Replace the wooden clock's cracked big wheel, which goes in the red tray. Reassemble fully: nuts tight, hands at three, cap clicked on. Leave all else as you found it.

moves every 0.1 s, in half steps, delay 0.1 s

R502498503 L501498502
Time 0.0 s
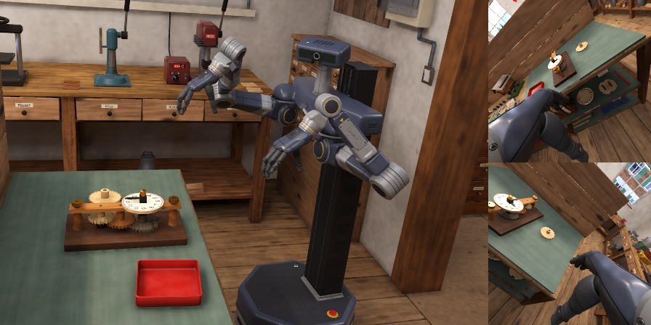C522 R473630678500600500406500466096t515488623i521606624m504606625r487607622l472604602e492631745 L543651614500600500594500534096t515512623i521394624m504394625r487393622l472396602e624652613

Lm500502500
Li498500500m500519499r500511501l500502501
Li496500500m500544485r500542494l502524507
Li495500500m501555462r502563467l506554496
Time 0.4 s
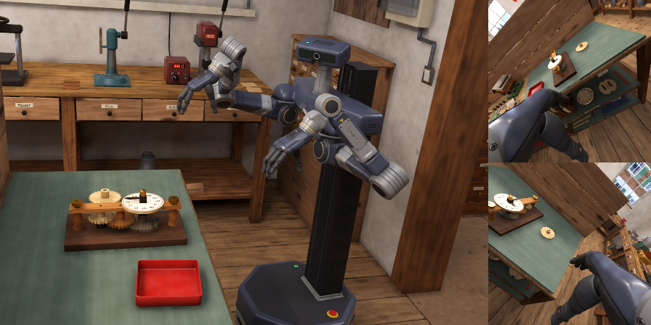C522 R473630678500600500406500466096t515488623i521606624m504606625r487607622l472604602e492631745 L543651614500600500594500534092t515512623i519394624m504417622r487410622l472403606e624652613

Lm502540456r503550448l507561468
Li498500500r502523457l505538455
Lm501504488l501510466
Lm501501494l500499484
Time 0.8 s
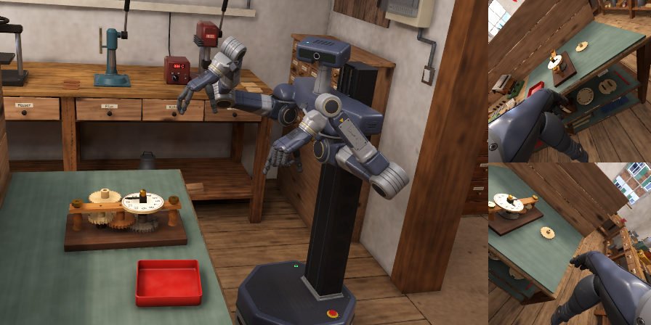C522 R473630678500600500406500466096t515488623i521606624m504606625r487607622l472604602e492631745 L543651614500600500594500534072t515512623i516395624m506456579r490461571l479462566e624652613

Lm500500495r500500498
Lr500499496l501500497
Ri501500500r500489501l500498501
Ri502500500m501500500r500458494l502476507 Lr500500498
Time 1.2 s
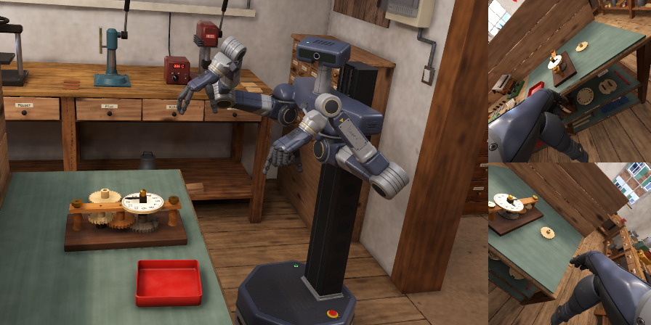C522 R473630678500600500406500466096t515488623i521606624m504606625r487604622l472604603e492631745 L543651614500600500594500534072t515512623i515394624m506456574r490460567l479461560e624652613

Ri502500500m502500500r502437467l506446496 Lr500500499
Rm502500500r503450448l507439468
Rl505462455
Rl501489465
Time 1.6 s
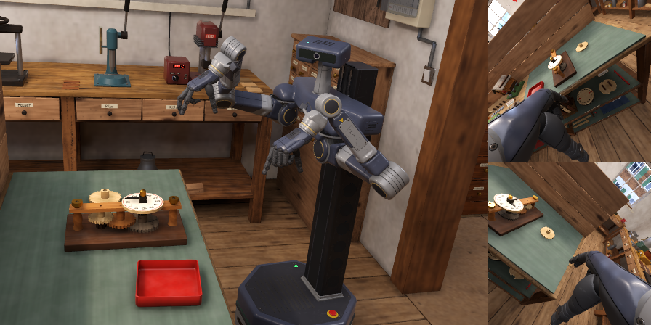C522 R473630678500600500406500466096t515488623i523606624m506606625r490540575l479538577e492631745 L543651614500600500594500534072t515512623i515394624m506456574r490460566l479461560e624652613

Rl500500486
Rr500501495l501500495
R499498503l501501496 L502496503
R499492503l500501497e500492500 L502490503e500492500
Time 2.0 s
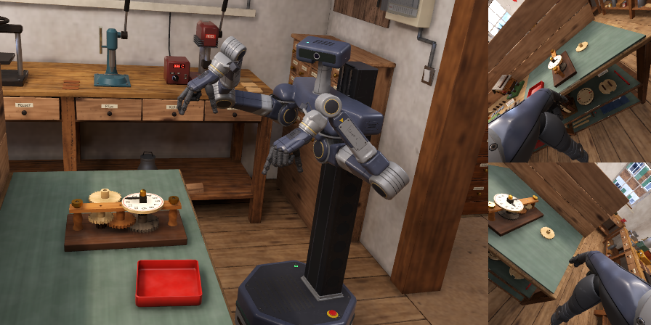C522 R473630678500600500406500466096t515488623i523606624m506606625r490540567l479538561e492631745 L543651614500600500594500534072t515512623i515394624m506456574r490460566l479461560e624652613

R502482503r500500499l500501499e500484500 L501482504e500484500
R502472503e499474498 L501474504e499474498
R502466503e499468498 L502466503e499468498
R502460503e500460500 L501458502e500460500
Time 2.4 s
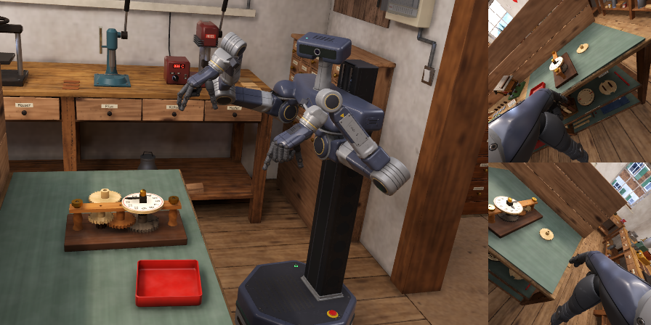C522 R473624678500600500406500466096t515488623i523606624m506606625r490540566l479539560e492625745 L543646614500600500594500534072t515512623i515394624m506456574r490460566l479461560e624646613

R502454503e502456499 L501452502e497456499
R502444503e505450497 L501446502e496450498
R502444503e505450497 L502446503e496450498
R501452502e502456499 L502452503e497456499
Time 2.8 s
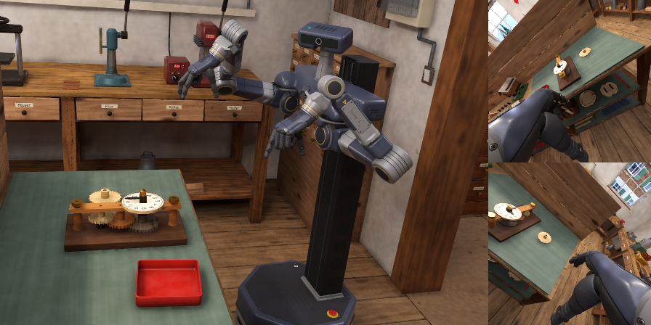C522 R473613679500600500406500466096t515488623i523606624m506606625r490540566l479539560e493615745 L543635614500600500594500534072t515512623i515394624m506456574r490460566l479461560e624635612

R501456502e500456500 L502454503e497456499
R501456502e500458500 L499454503e499456498
R501456504e500458500 L499456503e500456500
R502456503e502458499 L502456503e499458498
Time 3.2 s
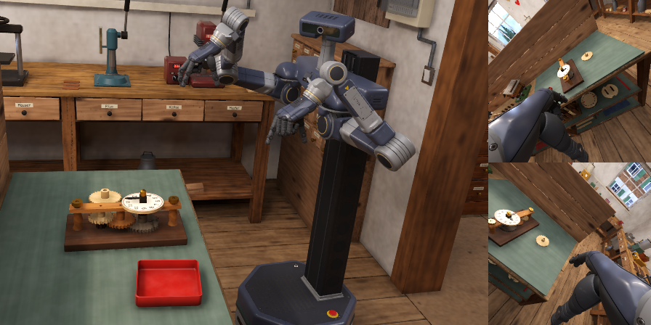C522 R473604678500600500406500466096t515488623i523606624m506606625r490540566l479539560e493605745 L542625614500600500594500534072t515512623i515394624m506456574r490460566l479461560e624626612

R502458503e500460500 L502458503e499460498
R502456503e500458500 L502456503e499458498
R501456504e500458500 L502454503e499458498
R502458503e500458500 L502456503e499458498
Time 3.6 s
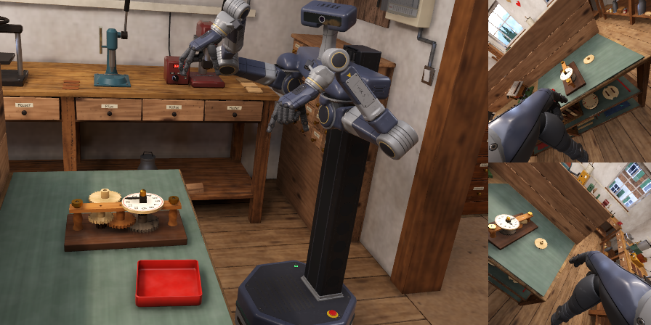C522 R473594678500600500406500466096t515488623i523606624m506606625r490540566l479539560e493596745 L543615614500600500594500534072t515512623i515394624m506456574r490460566l479461560e624616612

R502456503e502458499 L501456502e499458498
R502458503e502460499 L501458502e500460500
R502460503e501462497 L502460503e499462498
R502460503e499462498 L502458503e499460498
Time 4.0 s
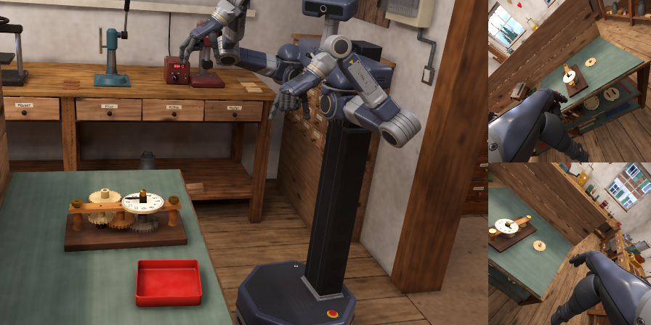C522 R473585678500600500406500466096t515488623i523606624m506606625r490540566l479539560e493587745 L543607614500600500594500534072t515512623i515394624m506456574r490460566l479461560e624607612

R502456503e500458500 L501456504e499458498
R501456504e500458500 L501456504e499458498
R501458504e500458500 L502458503e500458500
R502460503e500460500 L502458503e500460500
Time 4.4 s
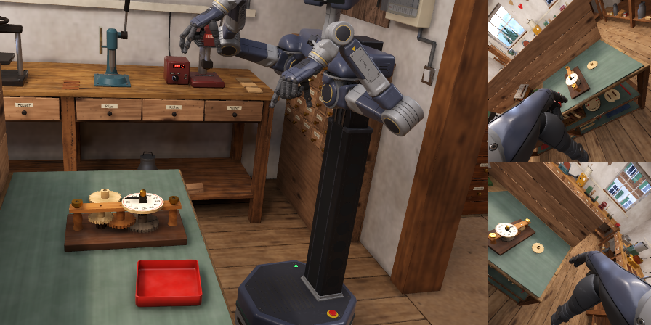C522 R473576678500600500406500466096t515488623i523606624m506606625r490540566l479539560e493578745 L543597614500600500594500534072t515512623i515394624m506456574r490460566l479461560e624598612

R502456503e502460499 L502458503e497460499
R502456503e501458497 L502456503e497460499
R502456503e502458499 L501456502e499458498
R502460503e500462500 L501460504e499460498
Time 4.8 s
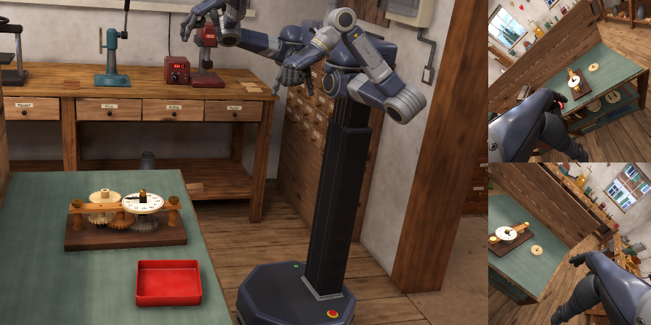C522 R473567678500600500406500466096t515488623i523606624m506606625r490540566l479539560e493568745 L543588614500600500594500534072t515512623i515394624m506456574r490460566l479461560e624589612

R501460504e500462500 L501460504e499460498
R501460504e500462500 L502460503e499462498
R502466503e497466499 L502464503e500466500
R502474503e496472501 L502472503e503472501
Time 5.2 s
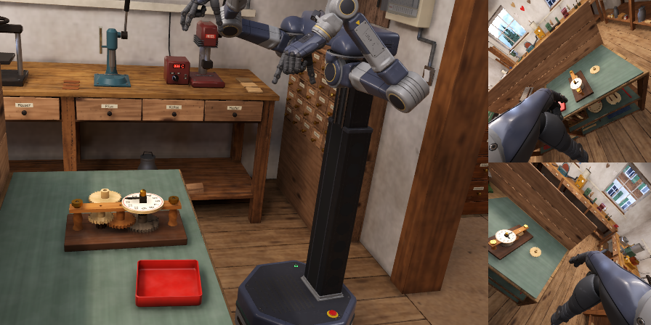C522 R473559678500600500406500466096t515488623i523606624m506606625r490540566l479539560e493560745 L543580614500600500594500534072t515512623i515394624m506456574r490460566l479461560e624581613

R502482503e498482501 L502482503e503482501
hold
hold
hold
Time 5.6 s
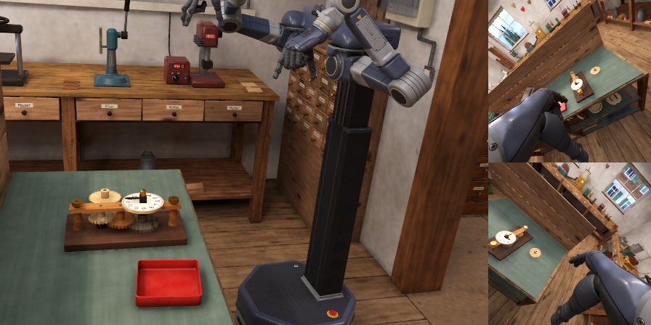C522 R473557678500600500406500466096t515488623i523606624m506606625r490540566l479539560e492558745 L543578614500600500594500534072t515512623i515394624m506456574r490460566l479461560e624579613

hold
B501501500
L502496503 B503504501
B508510502
R500498500 B513518503
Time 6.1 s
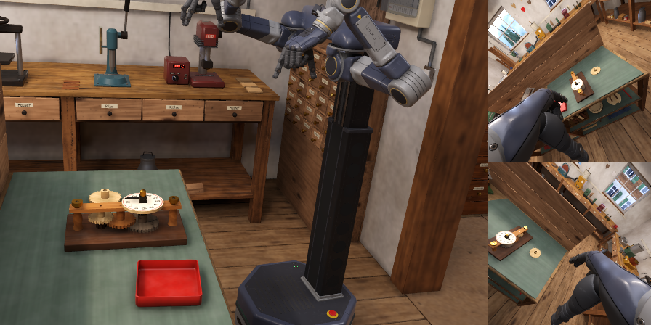C522 R473557678500600500406500466096t515488623i523606624m506606625r490540566l479539560e492558742 L543578613500600500594500534072t515512623i515394624m506456574r490460566l479461560e624579610

B518525504
B523531505
B527536506
B530541506
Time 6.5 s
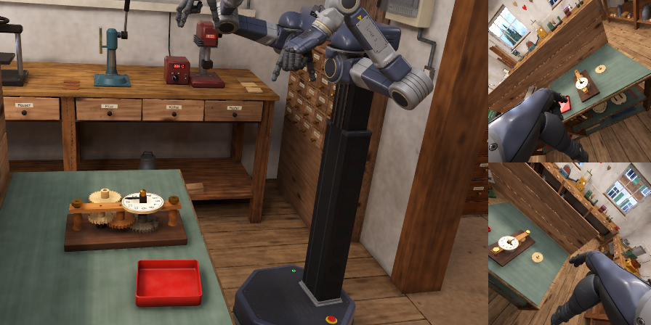C522 R469557662500600500406500465096t515488623i523606624m506606625r490540566l479539560e487558725 L540578598500600500594500535072t515512623i515394624m506456574r490460566l479461560e621578595

B533545507
B536549508
B538552509
B540554509
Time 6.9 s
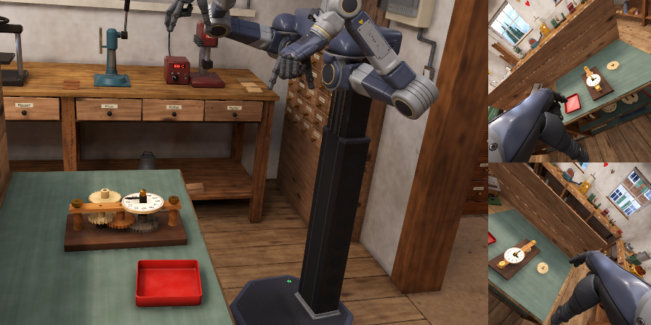C522 R464557635500600500407500463096t515488623i523606624m506606625r490540566l479539560e480558698 L536578573500600500593500537072t515512623i515394624m506456574r490460566l479461560e617579571

B542556509
B542557509
B541556509
R503498505 B541555509
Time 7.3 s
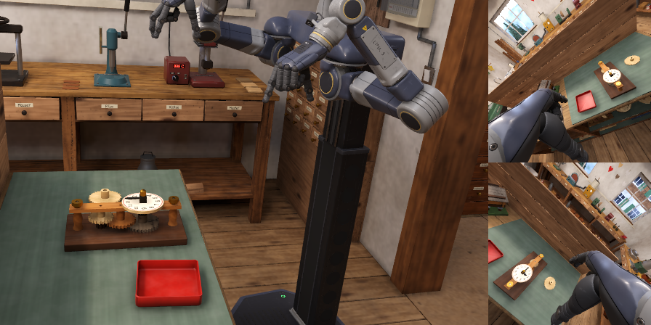C522 R458557601500600500408500460096t515488623i523606624m506606625r490540566l479539560e472558665 L532578542500600500592500540072t515512623i515394624m506456574r490460566l479461560e613579543

B540553509
B537551508
B535547508
B532544507
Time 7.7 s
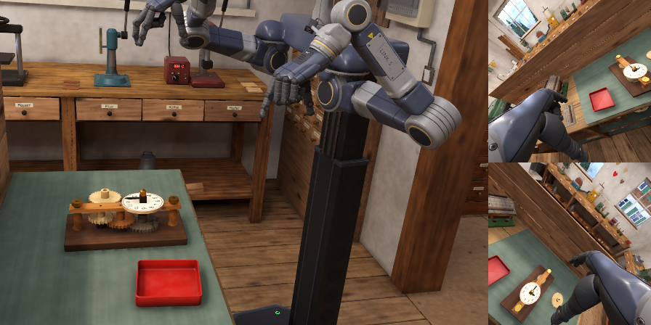C522 R453557571500600500409500458096t515488623i523606624m506606625r490540566l479539560e466558636 L529578513500600500591500542072t515512623i515394624m506456574r490460566l479461560e610578517

B529539507
B525533505
B520527505
L500496509 B515521503
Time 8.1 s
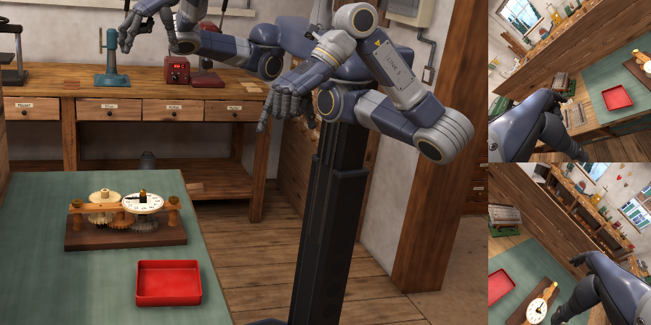C522 R451557548500600501410500456096t515488623i523606624m506606625r490540566l479539560e462558616 L527578492500600501590500544072t515512623i515394624m506456574r490460566l479461560e608578499

B511515502
B506508501
hold
hold
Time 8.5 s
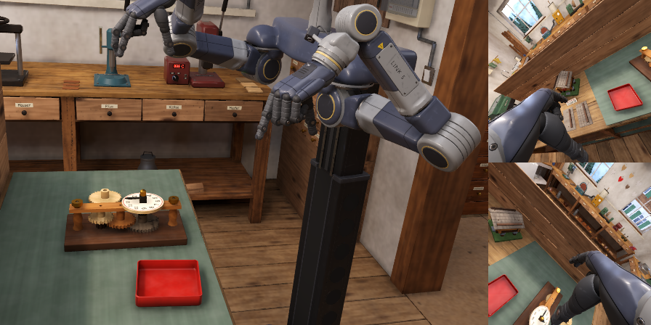C522 R450557541500600501410500456096t515488623i523606624m506606625r490540566l479539560e461558610 L526578485500600500590500544072t515512623i515394624m506456574r490460566l479461560e608578494

hold
hold
hold
R496514506500496500500t500503501i500494501m500497500 L491508509500502500500t500497501i500503501
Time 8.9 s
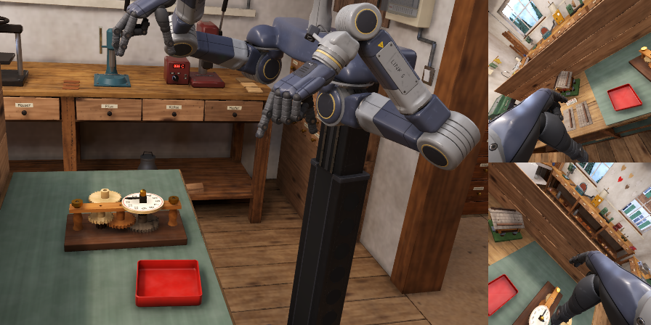C522 R450557542500600500410500456096t515488623i523606624m506606625r490540566l479539560e462558610 L527578486500600500590500544072t515512623i515394624m506456574r490460566l479461560e608578494

R489530519500490500500t500511501i500485501m500488500 L481516525500504500500t500489502i500511502
R480552535500482500500t500512501i501486501m500488500e458546546 L464530545500508500500t500489501i500511501
R471570546500476500500t500513500i501489500m500488500e447546578 L452540560500510500500t500488500i500513500
R467582550500474500500t500511500i500489500m500488500e448540598 L445546568500512500500t500490500i500511500
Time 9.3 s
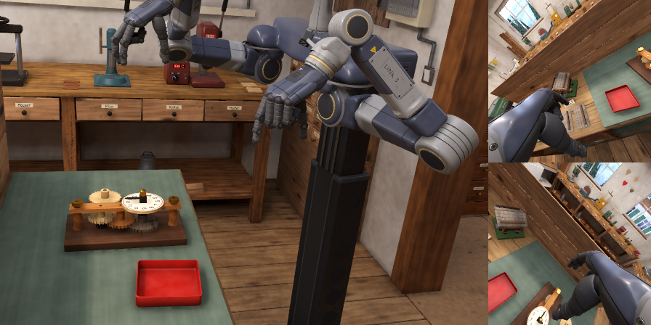C522 R447565546500600501415500447079t515499624i524591626m506595625r490540566l479539560e453566621 L521583492500600500591500540055t515501625i515406625m506456574r490460566l479461560e604580492

R469586549499474498500t500513500i500489500m500488500e457548602 L442550567500512500500t500489500i500512500
R471588548499472498500t500514500i500489500m500488500e469564590 L444552566498512501500t500487500i500512500
R472588547500472500500t500511500i500488500m500488500 L444552566498514501500t500489500i500512500
R471586548500472500500t500510500i500488500m500488500 L444550566501514502500t500490500i500512500e444500477
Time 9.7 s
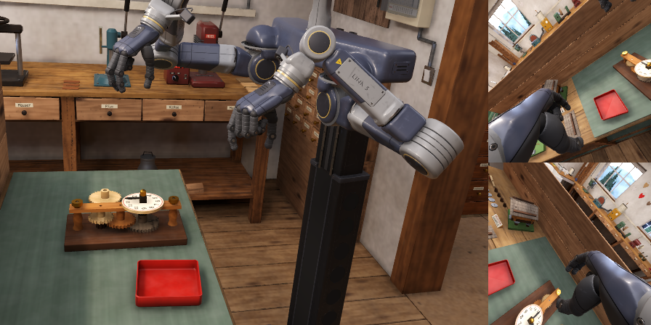C522 R439585556500600500428500431049t515515624i524577626m506580625r490540566l479539560e446580640 L508595506500600500595500532034t515487625i515421625m506456574r490460566l479461560e594582487

R469586549500472500500t500509500i500487500m500488500 L442550567501512502500t500491500i500511500
R469586549500472500500t500510500i500494500m500488500 L442550567500512500500t500491500i500505500
R469586549500472500500t500510500i500493500m500495500 L442550567500514500500t500500499i500502500
R469588549500472500500t500506500m500494500 L444550566501514502500t500495499i500508499m500500499r500499498l500500499
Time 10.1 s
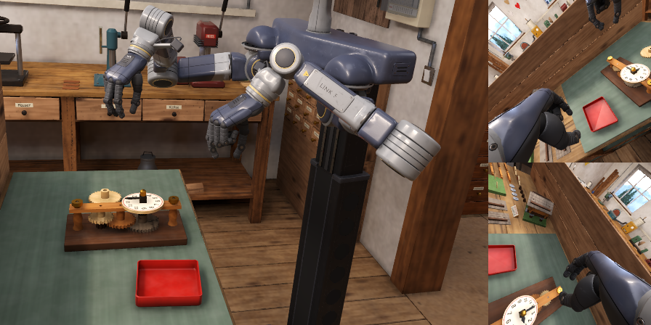C522 R433604566500600500444500417023t515526625i524564626m506565626r490540566l479539560e447598655 L495606520501600500598499522017t515476625i516432626m506457574r490460566l479461560e579582483

R468588547500472500500t500504500 L444552566501512502500t500499500i500501500m501500500r500499500
R470586547500472500500t500501499i500498499m500498499e518540527 L444552566498512501500t500494499i500505498m500500499r500500499e411502498
R471588548500472500500t500506498i499497498m500497498r500500499l500500499e536562540 L444550566498512501500t500499500i500498500m500500501r500500501e410504503
R469588549498472501500t500502499i500499499m500498499e539562534 L443550565501512502500t500497500i500502500r500501500e411514509
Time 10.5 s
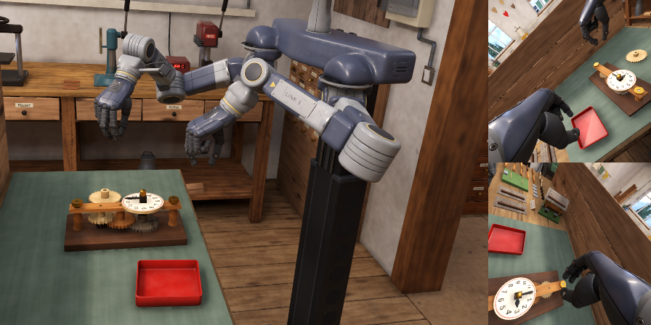C522 R426623576500600501463501407014t515531624i524560625m506561625r490540566l479539560e453612666 L482618534501600500599499512012t515473624i516437624m506457573r490460566l479461559e559583482

R470588547500470500500t500507498i499498499m500496499r500500498l500500499e534548528 L442552567501512502500t500493499i500506499m500500498r500500498l500499498e412520517
R473590536500468500500t501510497i499496499m500495498r500500497l500500497e525536514 L443552565501512502500t501488497i502513496m500500497r500500497l501500497e413522523
R479590515500464500500t501511497i499495499m500495498r500500497l501500497e516528496 L443550565500512500500t499502501i499496501m500500501r500500501l500500501
R490578476501456502500t501507498m500497499r500500497e496510466 L443550565500514500500m500500502r500500502l500500502
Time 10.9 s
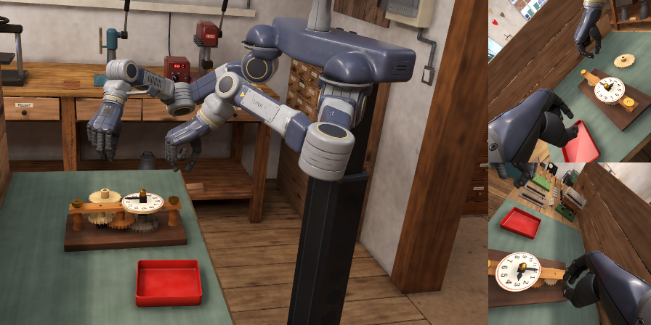C522 R419643585501600500485500401000t516541621i523556624m506556623r490540564l479539557e460621670 L469629549501600500600499503000t516465622i517445623m506457572r490460564l479461557e540587487

R504562437501450502500r500500497l501501498e481494436 L445550564501514502500t499507502l500500502
R513552424501454502500t499490504i501506502m500506503r500500502l500500502e478488426 L444552562501512502500
R515544432500464500500r500500502e486490431 L444550562499512503500
R513538460498480501500l500500502e496498457 L446548563499512503500
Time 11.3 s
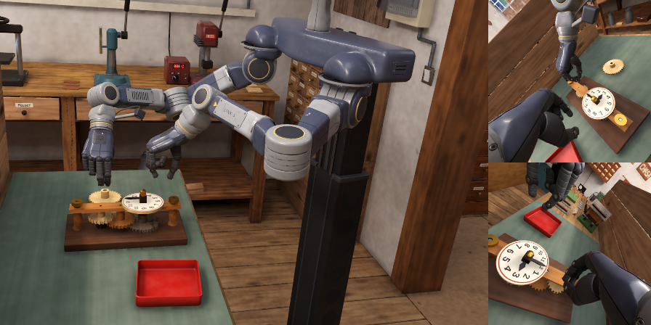C522 R419657572501600501519501402003t516539623i523557625m506557624r490540563l479539557e456620656 L456641563501600500600499493012t515472625i515435626m506456574r490460566l479461559e524593496

R509532487r500500502l500500502 L451544558501512502500
R504518500 L463534546501508502500
R504504503r500500502 L477522530501504502500
L490508512501502502500
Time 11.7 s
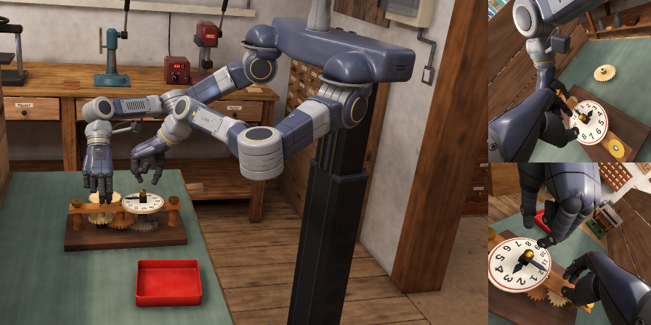C522 R420663569500600500525500403011t515534625i524560626m506560625r490540565l479539559e457621654 L446650574500600500599500486012t515472624i515434626m506456574r490460566l479461559e516597504

hold
hold
R502500499
R503506501
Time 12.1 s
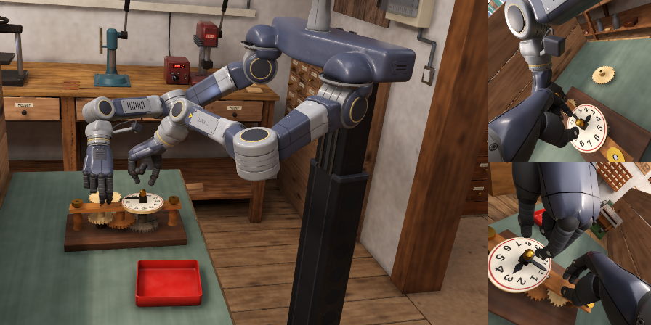C522 R420663569500600500524500403012t515534625i524560626m506560625r490540566l479539559e457621654 L445650575500600500599500485012t515472624i515434626m506456574r490460566l479461559e516597505

R503512501
R503516501
R503518501
R503518501
